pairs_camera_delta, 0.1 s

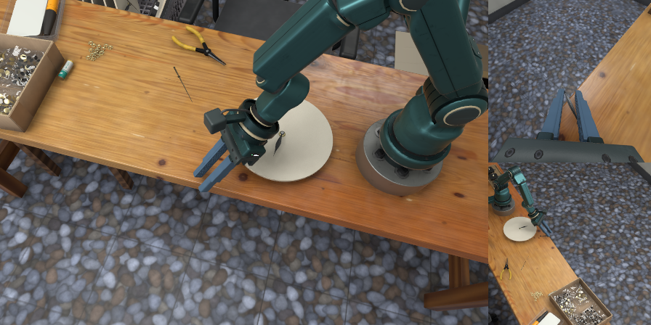R -73 29 596, -58 58 57, -37 -81 45, 20. Camera 1293, 4 -46 -89

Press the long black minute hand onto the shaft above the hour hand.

position x=-1 y=+2 z=+0 rotation rx=-1.5 ry=-8.0 rz=-8.9
